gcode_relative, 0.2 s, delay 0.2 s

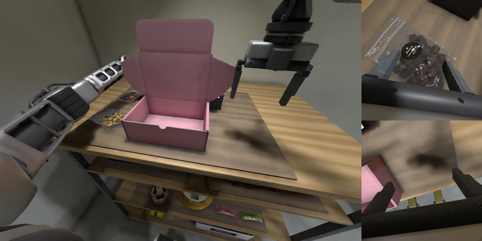R 460 -70 152, 0 0 -100, 0 -100 0, 110. L 628 292 26, 29 -67 -69, -92 -40 0, 83. Base. Camera 122 28 296, 75 25 -61, 32 -95 0

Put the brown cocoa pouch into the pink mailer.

T2 G91 G1 X0.5 Y0.7 Z-0.3 A-0.2 B-0.5 C-0.1 S63.8
